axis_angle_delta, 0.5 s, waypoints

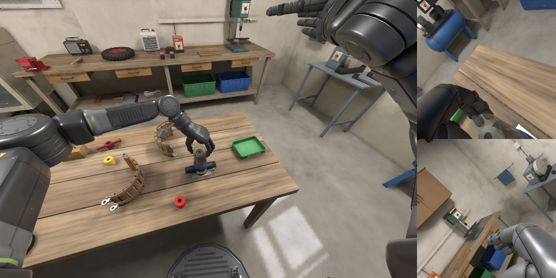R 512 -221 567, 87 49 -10, 49 -87 3, 96, tips 15 -12 123, 21 106 124, 4 106 125, -13 107 122, -28 104 102. L 464 0 141, 0 1 -100, 22 97 1, 47, tips 15 -15 124, 24 -77 125, 5 -78 125, -10 -40 60, -21 -40 54. Base. Head -4 42. Camera 103 -7 585, 70 -6 -71, -8 -100 0

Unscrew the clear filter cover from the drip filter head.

right position: 0.0 0.0 -0.1; rotation: -0.55 0.26 -0.79 0.1
left position: 0.0 0.0 0.1; rotation: -0.01 -0.01 1.00 43.0; gripper: 3.2; thumb: 0.3 -2.9 -0.7; index: -0.2 1.5 -0.3; middle: 0.0 1.6 -0.4; ring: 0.0 -0.1 -0.3; little: 0.0 -0.1 -0.3
base: 0.0 0.0 0.0
